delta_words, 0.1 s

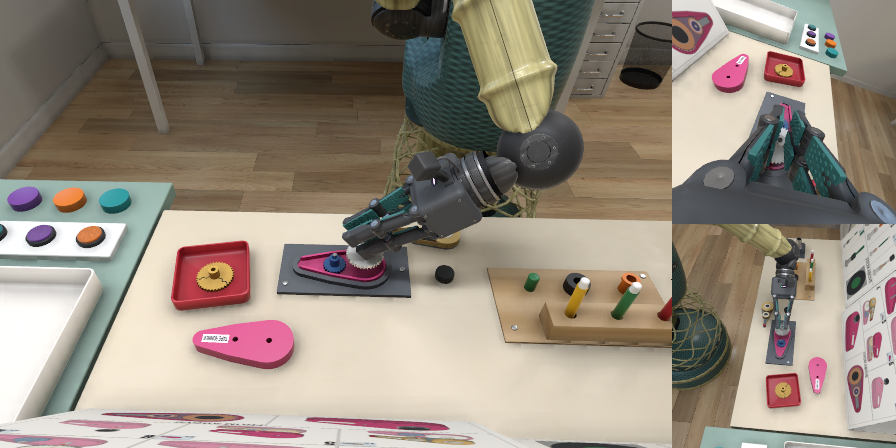R 34 438 435, -80 60 3, 3 0 100, 12. Camera 1311, 0 69 72, 100 1 0

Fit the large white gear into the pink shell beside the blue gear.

R down 6 close 12
